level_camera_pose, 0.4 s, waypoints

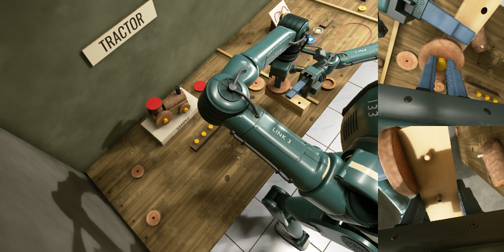R 229 690 459, -75 1 -66, 3 100 -1, 47. L 198 643 503, 2 100 1, -51 2 -86, 16. Base. Camera 827, -14 86 49, 99 16 0
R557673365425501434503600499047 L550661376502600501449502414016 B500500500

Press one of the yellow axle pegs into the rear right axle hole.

R557672365425500433501600500037 L550660376502600501449502414000
